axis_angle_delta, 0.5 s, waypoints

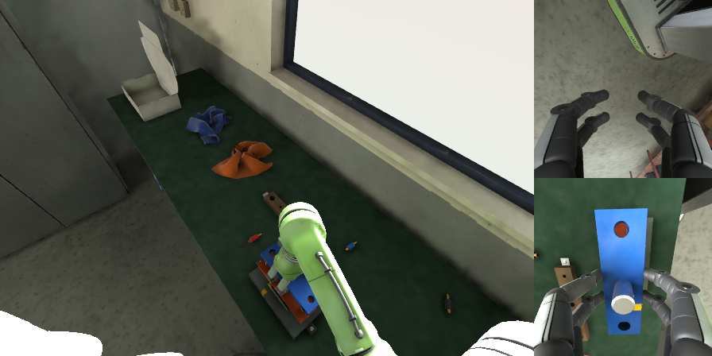R 331 -62 989, 1 0 -100, -61 79 0, 49, tips 18 -32 146, 18 33 146, -18 33 146, -18 -32 146. L -22 365 574, -31 -1 -95, -60 -78 20, 39, tips 18 28 147, 18 -28 146, -18 -28 146, -18 28 147. Base. Head 0 50. Camera 109 1 1648, 64 0 -77, 0 -100 0

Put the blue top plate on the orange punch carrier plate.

right position: -0.8 1.0 -0.9; rotation: 1.00 0.03 -0.02 0.2; gripper: 3.4; thumb: 0.0 2.8 -1.0; index: 0.0 -4.1 -1.7; middle: 0.0 -4.1 -1.7; ring: 0.0 4.0 -1.7
left position: 0.0 0.0 0.0; rotation: 0.99 0.00 0.15 0.1; gripper: 4.0; thumb: 0.0 0.0 0.0; index: 0.0 0.0 0.0; middle: 0.0 0.0 0.0; ring: 0.0 0.0 0.0
